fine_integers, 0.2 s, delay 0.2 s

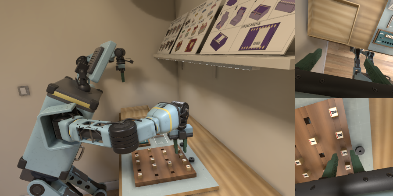R 579 -303 80, 0 0 -100, 100 -2 0, 32. L 358 394 352, 0 0 -100, 0 -100 0, 110. Base. Camera 326 -1093 554, 14 96 -24, 98 -16 -8
57853,-30283,7980,-22426,-21974,16,3170,35789,39416,35182,31409,0,-2,11000,0,0,0

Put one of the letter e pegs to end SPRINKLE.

57861,-30236,6347,-22430,-21963,17,3171,35792,39402,35186,31412,0,-3,11000,0,-12,-1
